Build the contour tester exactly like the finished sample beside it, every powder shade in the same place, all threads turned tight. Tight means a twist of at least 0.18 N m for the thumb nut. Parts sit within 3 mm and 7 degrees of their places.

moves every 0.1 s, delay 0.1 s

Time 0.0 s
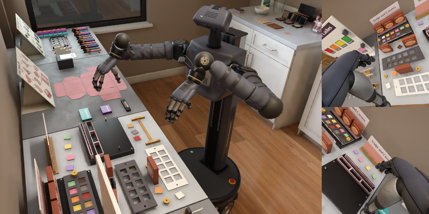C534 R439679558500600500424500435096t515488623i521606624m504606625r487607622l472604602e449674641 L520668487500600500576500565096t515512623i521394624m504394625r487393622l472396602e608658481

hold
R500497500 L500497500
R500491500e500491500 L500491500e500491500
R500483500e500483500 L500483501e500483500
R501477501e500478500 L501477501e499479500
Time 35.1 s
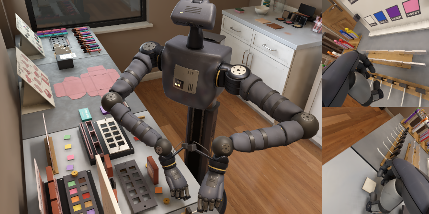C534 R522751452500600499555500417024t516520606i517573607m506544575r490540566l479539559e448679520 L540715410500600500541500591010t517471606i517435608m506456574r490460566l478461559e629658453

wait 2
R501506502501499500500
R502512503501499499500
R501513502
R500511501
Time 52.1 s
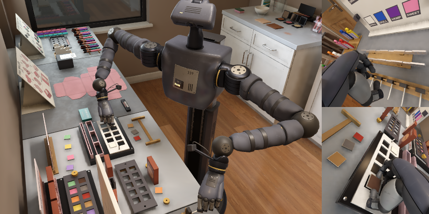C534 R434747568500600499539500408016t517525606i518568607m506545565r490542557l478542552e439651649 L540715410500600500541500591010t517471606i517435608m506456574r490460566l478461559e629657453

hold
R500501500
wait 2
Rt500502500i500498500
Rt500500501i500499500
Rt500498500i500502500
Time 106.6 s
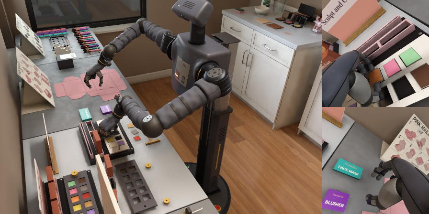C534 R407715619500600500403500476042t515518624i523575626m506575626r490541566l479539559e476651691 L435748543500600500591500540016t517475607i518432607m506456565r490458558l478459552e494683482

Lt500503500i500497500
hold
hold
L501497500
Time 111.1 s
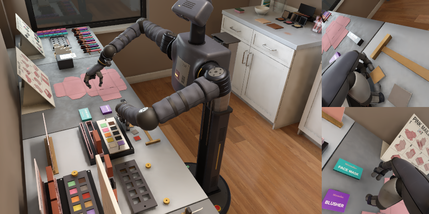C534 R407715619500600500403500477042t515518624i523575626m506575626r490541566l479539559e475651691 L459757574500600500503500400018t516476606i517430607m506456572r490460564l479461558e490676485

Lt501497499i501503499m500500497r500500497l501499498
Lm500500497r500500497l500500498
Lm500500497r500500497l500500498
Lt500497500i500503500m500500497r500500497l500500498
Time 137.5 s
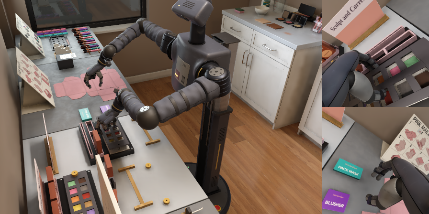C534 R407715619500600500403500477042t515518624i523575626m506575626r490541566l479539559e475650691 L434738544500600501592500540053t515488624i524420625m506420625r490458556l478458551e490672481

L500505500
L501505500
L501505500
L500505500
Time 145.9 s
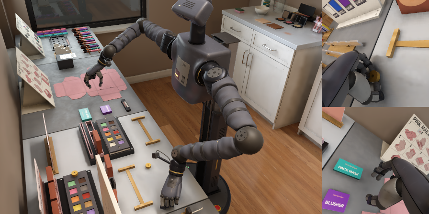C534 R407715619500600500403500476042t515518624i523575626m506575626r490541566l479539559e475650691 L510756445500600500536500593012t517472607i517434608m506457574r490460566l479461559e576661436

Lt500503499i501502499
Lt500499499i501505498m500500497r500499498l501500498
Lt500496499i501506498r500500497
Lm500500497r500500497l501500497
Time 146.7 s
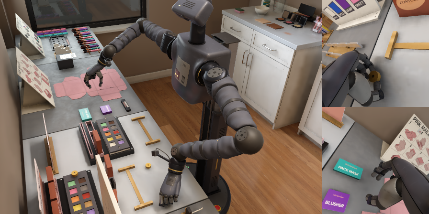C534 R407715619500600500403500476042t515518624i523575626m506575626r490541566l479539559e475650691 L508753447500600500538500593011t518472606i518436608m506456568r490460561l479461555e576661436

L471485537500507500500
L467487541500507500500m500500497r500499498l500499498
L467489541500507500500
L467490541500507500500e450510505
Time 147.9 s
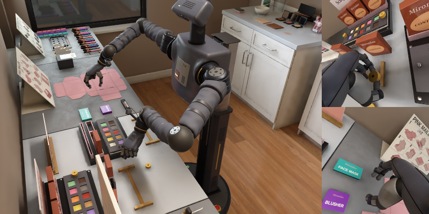C534 R407715619500600500403500477042t515518624i523575626m506575626r490541566l479539559e475651691 L468740498500600500564500577012t517472606i518436608m506455563r490458556l478458551e520671448

L469498540500507500500e465504530
L476503531500506500500
L484507519500504501500
L493506508
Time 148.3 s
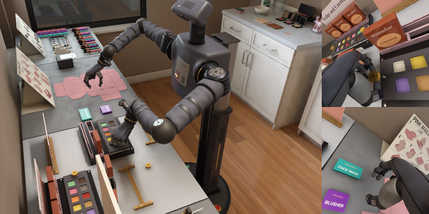C534 R407715619500600500403500477042t515518624i523575626m506575626r490541566l479539559e475651691 L454740515501600500572500569012t517472606i518436608m506455563r490458556l478458551e505672460

hold
hold
L501500500
hold
L500502500
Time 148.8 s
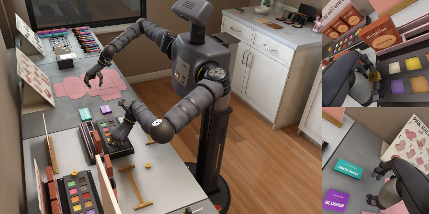C534 R407715619500600500403500476042t515518624i523575626m506575626r490541566l479539559e475651691 L453741517500600500573500569012t517472606i518436608m506455563r490458556l478458551e504674462

L500504499
L500505499
L500505499
L500504500
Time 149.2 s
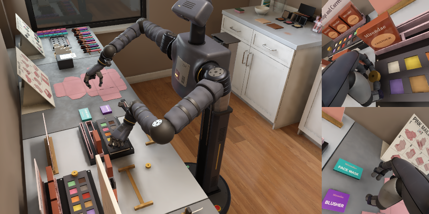C534 R407715619500600500403500477042t515518624i523575626m506575626r490541566l479539559e475651691 L453742516500600500573500569012t517472606i518436608m506455563r490458556l478458551e504674462

L500504500
L500505500
L501504500
L501502500
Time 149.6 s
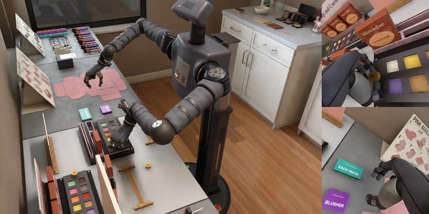C534 R407715619500600500403500477042t515518624i523575626m506575626r490541566l479539559e475651691 L453744516500600500573500569012t517472606i518436608m506455563r490458556l478458551e504676463

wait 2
Rt500499500i500502500m500500499
Rt500493501i498509501m499490495
Rt500482501i495520501m499477480
Rt501475499i495522499m500472462
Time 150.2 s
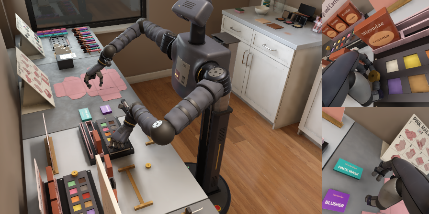C534 R407715619500600500403500477047t514513625i522582627m506568622r490541566l479539559e475651691 L453745516499600500573501569011t517471606i518436608m506455563r490458556l478458551e504676463

Rt501478498i494519497m501481458
Ri496511497m501493476
Rm500499489
Rm500500496
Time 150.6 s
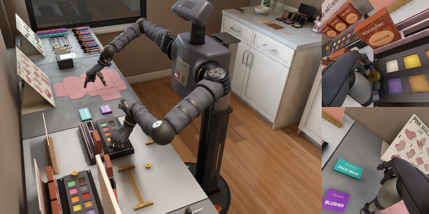C534 R407715619500600500403500476071t515489623i515605624m506543578r490541566l479539559e475651691 L453745516499600500573501569011t517471606i518436608m506455563r490458556l478458551e504676463

hold
hold
Rt500513501i500492501 L501502500500500499500t500499499i500503499
Rt500516501i500489502 Lt499500500i500501500
Rt500514498i500486499 Lt500502500i500499500
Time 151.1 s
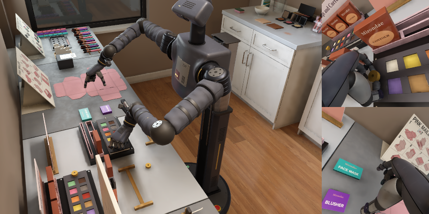C534 R407715619500600500403500476061t515496624i515600625m506544575r490541566l479539559e475651691 L453745516500600500573500569012t517471606i518435608m506455563r490458556l478458551e504676463

Rt500510492i500487492 Lt500503501i500498500
Rt500512484i500487485 Lt500504501i500497500
Rt501509486i501489485 Lt499506500i499494500m500501503r500501502l500501501
Rt501510490i501490491 Lt500504500m500501506r500503503l501503503
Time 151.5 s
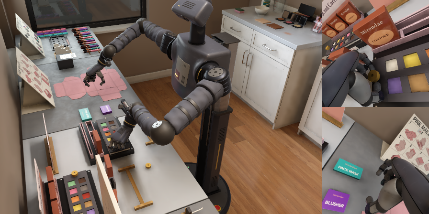C534 R407715619500600500403500476034t516514613i515580613m506544575r490541566l479539559e475651691 L453745516500600500573500569017t517475607i518432608m506455563r490458556l478458551e504676463

Rt500502498i500500501m500500499 Lm500500506r500501506l500501503
Rt500506498i501496498m500500497r500500497l500501498 Lm500500506r500501504l500500504
Rt500500499i501498498m500500499r500499500l501500500 Lm500501505r500500503l501501505
Rt500503499i501495497m500500499r500500499l501500499 Lm500501504r500500502l500500503
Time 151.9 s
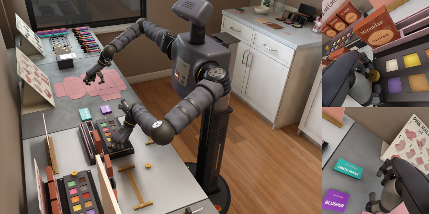C534 R407715619500600500403500476024t516520607i517574608m506544573r490540564l478540558e475651691 L453745516500600500573500569022t517479607i517428608m506456571r490460562l478460555e504676463

Rt500502499i500496499m500500497r500500497l500500498 Lr500500502l500500502
Rr500500497l500500497 Lr500500502l500500502
Rt500498501i500500501m500500502r500500502l500500502 Lm500500501r500500502l501501502
R504497495500499500500t500499501i499502501m500500504l500499502 L501494495m500500502r500500502
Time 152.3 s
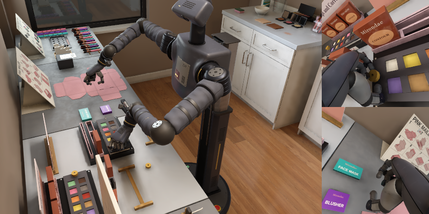C534 R407715619500600500403500477020t516522606i517570607m506544570r490540562l479539556e475651691 L453745516500600500573500569022t517479607i517428608m506457573r490460564l478460559e504676463

R510492485500498500500r500500502l500500502 L505482488500501500500e507486487
R518494472500497500500t500501500i500501500r500500501l500500501 L510474478501502500500e516479477
R525501462500497500500 L515474466501503500500m500500499e528477468
R529507457501496500500 L518476459500503500500e535476466
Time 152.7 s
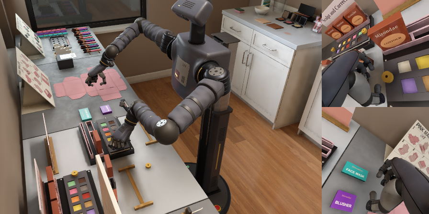C534 R413713610500600499404500473021t516522607i517572607m506544574r490540566l479539559e473650690 L456737509500600500574500567022t517479607i517428608m506457575r490460566l479461560e508671457

R529509456501495500500 L518478457500503500500
R528510456500496500500 L518479457500504499500
R529511457499496500500e465495464 L519479457500504499500
R529512457500495500500 L519479457500503500500
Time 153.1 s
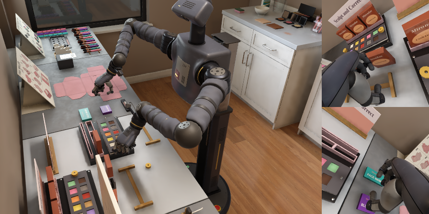C534 R425717591500600500405500467021t516522606i517572607m506544574r490540566l479539559e459648679 L464727490501600500578499563022t517479607i517428608m506457574r490460566l479461560e526661443

R528511457500495500500 L519480457500503500500
R529511457500496500500 L519481456500503500500e555485488
R529511457500496500500 L519481456500503500500e556485492
R529512457500496500500 L519483457500503500500
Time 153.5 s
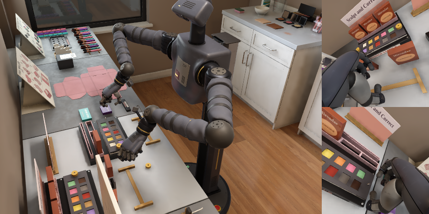C534 R437722574500600500408500462021t516522606i517572607m506544574r490540566l479539559e444648659 L471719473500600500580500560022t517479607i517428608m506457574r490460566l479461560e550654435

R528513457499496500500e481514442 L519485456500503500500
R528513457499495500500e486513443 L516492463500503500500
R528512458500495500500e491514443 L511503476
R528512458500496499500e496516444 L505508488500501499500
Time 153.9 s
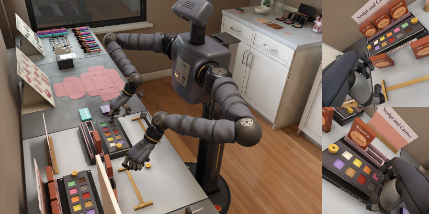C534 R451728552499600500411499454021t516522606i517572607m506544574r490540566l479539559e435654634 L480713454500600501583500556022t517479607i517428608m506457574r490460566l479461560e572651434

R528513458500496499500e501516444
R528513458500495500500e505517447
R528513458500495500500e509518450
R529513458499496500500e513518452
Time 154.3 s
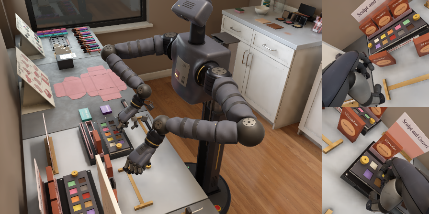C534 R463734533500600501414500449021t516522606i517572607m506544574r490540566l479539559e435661609 L481715452501600501583499555022t517479607i517428608m506457574r490460566l479461560e575651435

R528514458499496500500e517517453
R528514458500495500500e520516455
R528514458500495500500e522517459
R528515458499496500500e525529467
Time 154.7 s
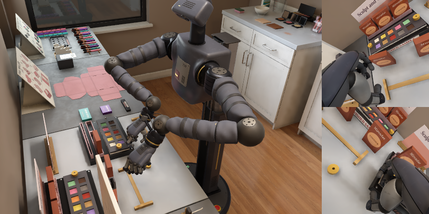C534 R476740514500600501418501443021t516522606i517572607m506544574r490540566l479539559e442668588 L481715452501600500583499555022t517479607i517428608m506457574r490460566l479461560e575651435

R527516459499496500500e529541475
R523516466499496500500e529541483
R516516477499497500500e524533491
R508513488e515522497
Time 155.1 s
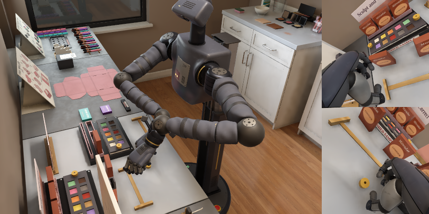C534 R487747498500600501421501438021t516522606i517572607m506544574r490540566l479539559e454683576 L481715452501600501583499555022t517479607i517428608m506457574r490460566l479461560e575652435

R502506496e506510500
L500500500
hold
hold
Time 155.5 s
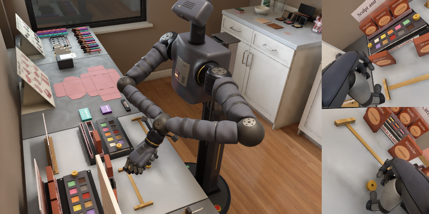C534 R488750496500600500422500438021t516522606i517572607m506544574r490540566l479539559e458689575 L481715452501600500583499555022t517479607i517428608m506457574r490460566l479461560e575651435

hold
R499507500e504509504
R498514500500500501500e508518507
R499516501e508518507
R499513501e506514506
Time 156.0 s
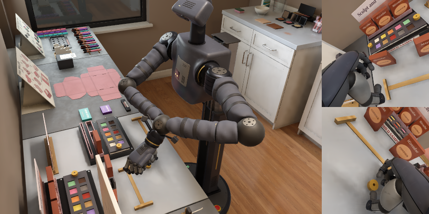C534 R488753496500600500422500438021t516522606i517572607m506544574r490540566l479539559e460693576 L481715452501600500583499555022t517479607i517428608m506457574r490460566l479461560e575651435

R500507500500500500500e504508504
R500503500
hold
hold
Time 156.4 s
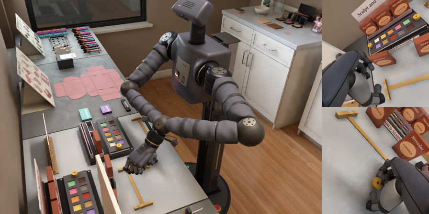C534 R488756496500600500422500438021t516522606i517572607m506544574r490540566l479539559e462697578 L481715452501600500583499555022t517479607i517428608m506457574r490460566l479461560e575651435

Rt501504500i501496500
Rt501511500i501489501
Rt500502499i500498499m500500499
Rt500503498i500498498m500500497r500500497l500500498
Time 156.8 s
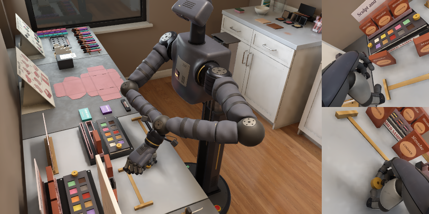C534 R488756496499600500422500438012t517528607i517566608m506544574r490540566l479539559e462697578 L481715452501600501583499555022t517479607i517428608m506457574r490460566l479461560e575651435

Rt500503498i500498498l501500497
Ri501496499m500500497r500500497
R500497501t501504499i501496499m500500497r500500497l501501497
R498486503500498500500t501504499i501495499m500500497e497503508
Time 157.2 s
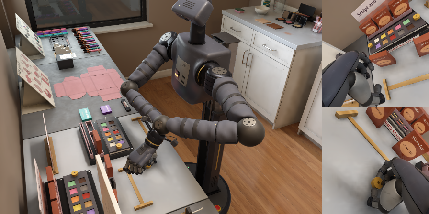C534 R488757496500600500422500438012t517528605i518566607m506544571r490540563l479539557e462697578 L481715452501600501583499555022t517479607i517428608m506457574r490460566l479461560e575651435

R493474508500495500500m500500497r500500497l500500498e494508517
R484471521500492500500t500505499m500500497r500500497l500500498e483504530
R475472532500490500500m500500497l500500498
R469478538500489500500m500500497r499501498l500501498
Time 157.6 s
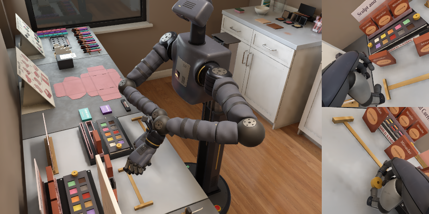C534 R483746502499600500428500431011t518529606i518566607m506544566r491540559l479540553e458698585 L481715452501600501583499555022t517479607i517428608m506457574r490460566l479461560e575652435

R467484541500488500500
R468488542500488499500i500495498m500501498r500501499l500501499e474479558
R468491543500489499500e479476559
R467494543500489500500r500501499l500501499e485475560
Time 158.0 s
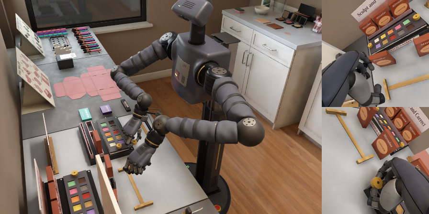C534 R469739520500600500441500419012t517529606i517565607m506544563r490541557l478541552e445691609 L481715452501600501583499555022t517479607i517428608m506457574r490460566l479461560e575651435

R467495543501488500500
R466496543501488500500
R466497543500489500500i501495498r500502499
R467498543500489499500
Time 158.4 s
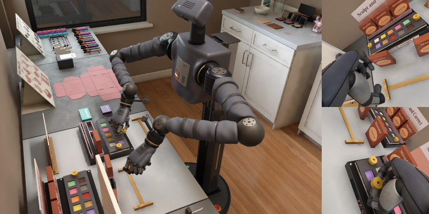C534 R456737537499600500455500411012t517529606i517565607m506545563r490542556l478542551e441680636 L481715452501600501583499555022t517479607i517428608m506457574r490460566l479461560e575651435

R467499543500489499500e509469548
R466501543500488500500
R466502543501488500500
R467503542501488500500
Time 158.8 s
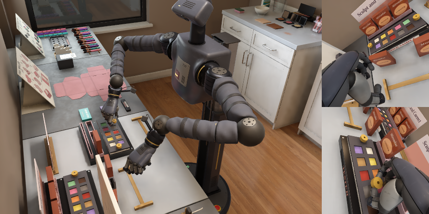C534 R439737559500600500473500404012t517529606i518565607m506545563r490543556l478542551e445667657 L481715452501600501583499555022t517479607i517428608m506457574r490460566l479461560e575651435

R468505540500489500500
R475509531499492500500
R485512519500494500500
R494509509
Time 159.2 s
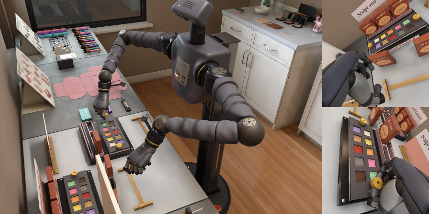C534 R427740574500600499487499401012t517529606i518565607m506545563r490543556l478542551e450661668 L481715452501600500583499555022t517479607i517428608m506457574r490460566l479461560e575651435

hold
hold
hold
hold
